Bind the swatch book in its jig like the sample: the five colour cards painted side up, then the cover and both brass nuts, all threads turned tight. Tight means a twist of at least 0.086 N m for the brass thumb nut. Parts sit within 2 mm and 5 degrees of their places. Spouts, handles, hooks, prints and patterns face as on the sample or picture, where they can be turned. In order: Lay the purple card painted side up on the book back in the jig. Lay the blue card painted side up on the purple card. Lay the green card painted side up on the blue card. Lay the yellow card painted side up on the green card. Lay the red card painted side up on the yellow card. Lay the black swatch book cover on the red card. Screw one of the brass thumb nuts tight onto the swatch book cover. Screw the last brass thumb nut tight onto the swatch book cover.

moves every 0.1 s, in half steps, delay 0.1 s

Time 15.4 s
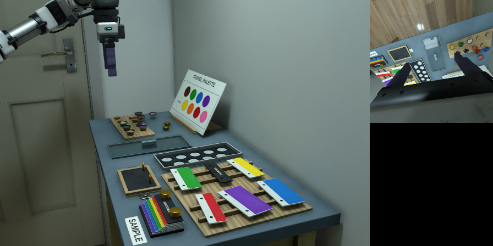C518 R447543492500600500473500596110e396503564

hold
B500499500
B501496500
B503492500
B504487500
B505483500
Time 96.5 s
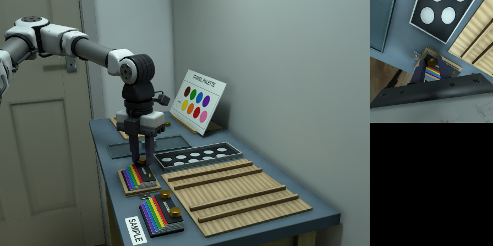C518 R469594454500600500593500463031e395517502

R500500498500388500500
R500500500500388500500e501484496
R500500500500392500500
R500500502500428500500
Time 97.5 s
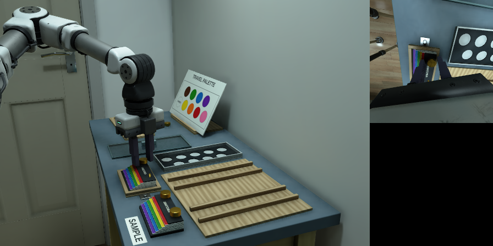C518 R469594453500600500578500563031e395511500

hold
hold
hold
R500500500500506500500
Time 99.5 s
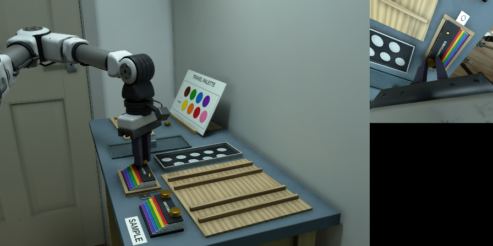C518 R469594453500600500429500429021e394525503

R500500502500614500500
R500500502502612500500
R500500502502612500500
R500500502500614500500
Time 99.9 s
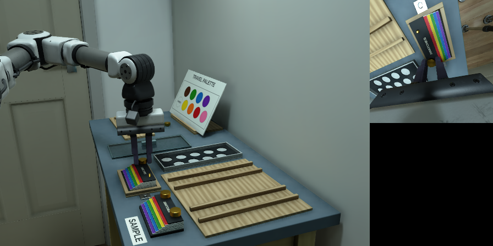C518 R469594453500600500400500505021e394527503

R500500502500614500500
R500500502500614498500
R500500502502614498500
R500500500502612500500
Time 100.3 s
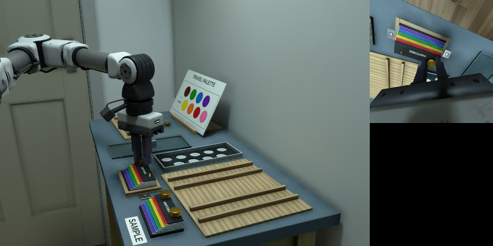C518 R469594453500600499429501571021e394529504

R500500500502612500500e500512502
R500500500500614500500
R500500500500614500500
R500500500500608500500
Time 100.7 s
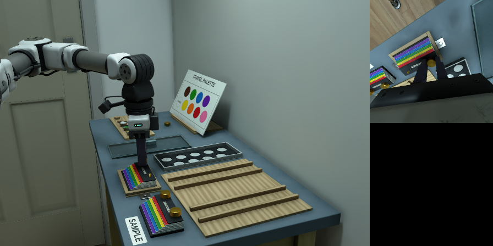C518 R469594453500600500505500600021e394531504

R500500500500572500500
R500500500500528500500
hold
hold
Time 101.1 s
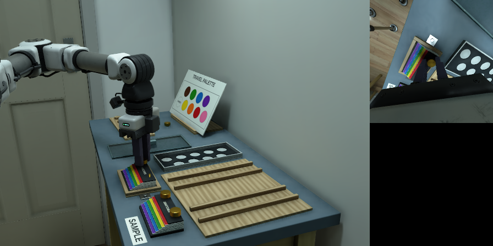C518 R469594453500600500546500589021e394532504

R500500500500500500510
R500500500500500500509
hold
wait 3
R500500500500478500500
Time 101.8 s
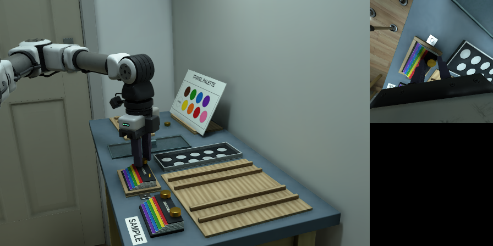C518 R469594453500600500546500589030e394532504

R500500500500436500500
R500500500500402500500e500498500
R500500500500388500500
R500500500500386500500
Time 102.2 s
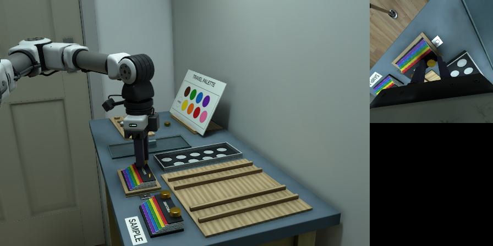C518 R469594453500600500506500600030e394531504

R500500500498388500500
R500500500498388500500
R500500500500386500500
R500498500500386500500e498494500
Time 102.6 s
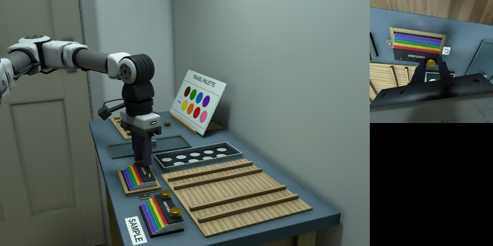C518 R469594453500600500430500572030e394529504

R500498500500386500500
R500500500500386500500
R500500500500388500500
R500500500500388500500
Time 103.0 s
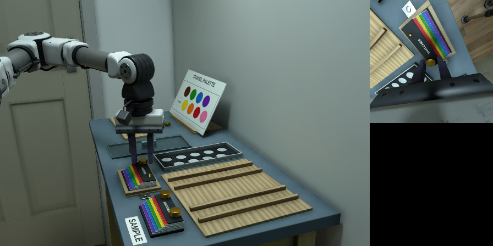C518 R469594453500600500401500485030e394526503

R500500500500386500500
R500500500500386500500e498494500
R500500500500388498500
R500500500500388498500
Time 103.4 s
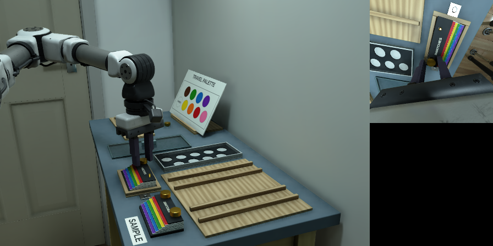C518 R469594453500600500445500417030e394524503

R500500500500386500500
R500500500498386500500
R502500500498388500500
R500500500500388500500
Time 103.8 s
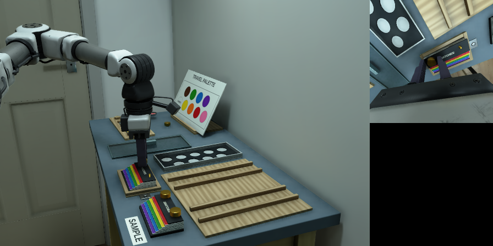C518 R469594453500600500515500401030e394521503

R500500500500386500500e503486495
R500500500500386500500
R500500500500388500500
R500500500500388500500
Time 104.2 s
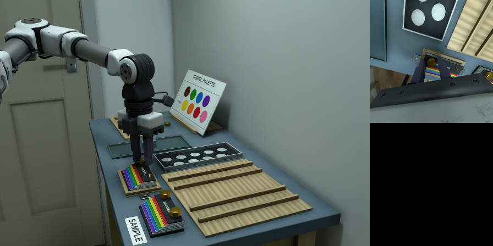C518 R469594454500600500589500454030e395517502

R500500498500386500500e500486498
R500500500500386500500
R500500500500388500500
R500500500500408500500
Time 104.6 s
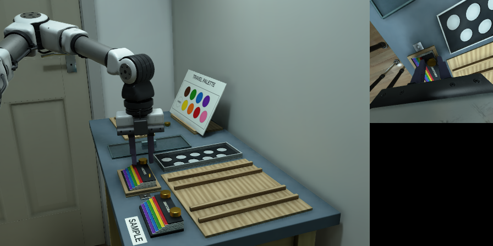C518 R469594453500600500597500525030e395514501

R500500500500452500500
R500500500500486500500
hold
hold
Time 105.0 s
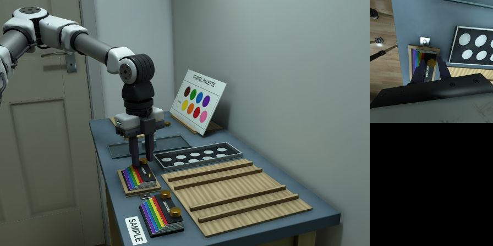C518 R469594453500600500578500562030e395511500

R500500500498500500484
hold
hold
hold
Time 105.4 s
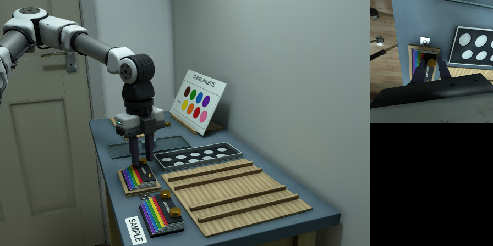C518 R469594453500600499578500562030e395512500

hold
hold
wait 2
R500500500502522500490
R500500500502566500500
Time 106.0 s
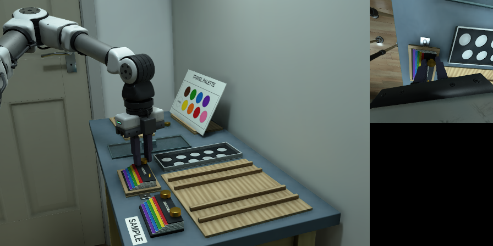C518 R469594453500600500579500561021e395512500

R500500500500598500500
R500500500500610500500
R500500500500614500500
R500500500500614500500e497526507
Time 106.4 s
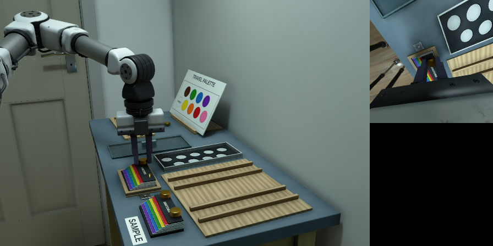C518 R469594453500600500600500505021e395514501

R500500500500612500500
R500500500500612500500
R500500500500614500500
R500500500500614500500
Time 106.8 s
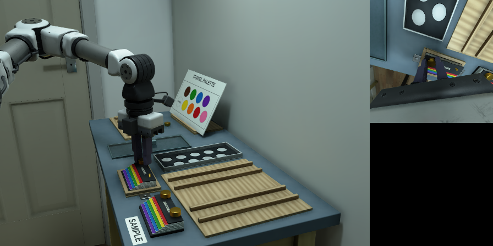C518 R469594453500600500571500429021e395519502

R500500500500614500500
R500500500500614500500
R500500500500612500500
R500500500500612500500
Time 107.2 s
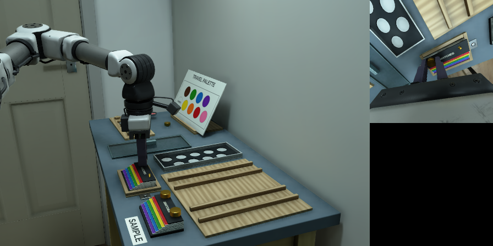C518 R469594453500600500494500400021e395522503

R500500500500614500500
R500500500500614500500
R500500500500612500500
R500500502500612500500
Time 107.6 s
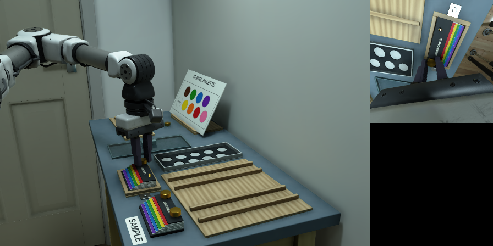C518 R469594453500600500416500446021e394526503

R500500502500614500500
R500500502500614500500
R500500500500614500500
R500498500500614500500
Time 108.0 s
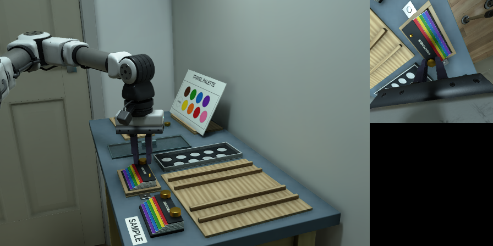C518 R469594453500600500403500526021e394528504

R500498500500612500500
R500500500500612500500
R500500500500614500500
R500500500500614500500
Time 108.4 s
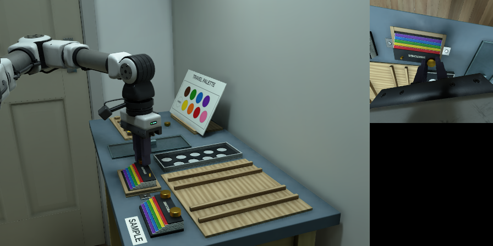C518 R469594453500600500454500589021e394530504

R500498500500614498500
R500498500500614498500
R500500500500592500500e498512502
R500500500500548500500
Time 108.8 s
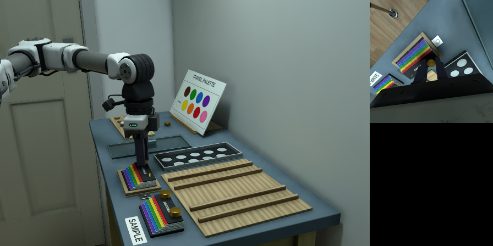C518 R469594453500600500535500594021e394532504

hold
hold
R500500500500500500510
hold
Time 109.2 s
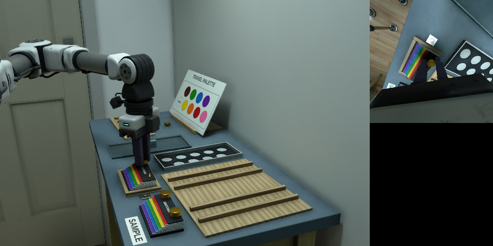C518 R469594453500600500546500589021e394533504

hold
hold
R500500500500494500500
R500500500500462500500
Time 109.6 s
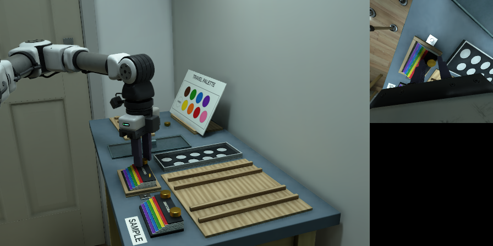C518 R469594453500600500545500590031e394533504

R498500500500422500500
R498500500500402500500
R500500500500398500500
R502500500500396500500e504498499
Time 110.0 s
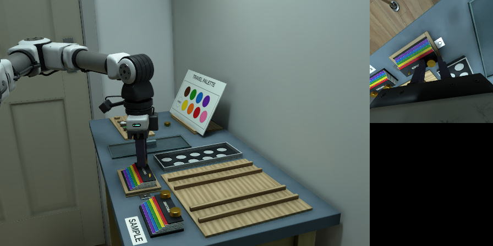C518 R469594453500600500482500598031e394530504

R502500500498396500500
R500500500498396500500
R498500500500396500500
R500500500500396500500
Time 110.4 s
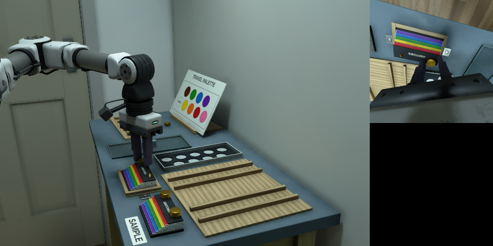C518 R469594453500600500418500558031e394529504

R500500500500398500500
R500498500500398500500
R500498500498396500500
R500500500498396500500e502496498
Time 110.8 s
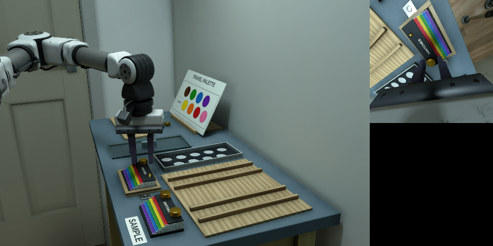C518 R469594453500600500400500495031e394527503

R500502500500396500500
R500500500500396500500
R500500500500402500500
R500500500500436500500
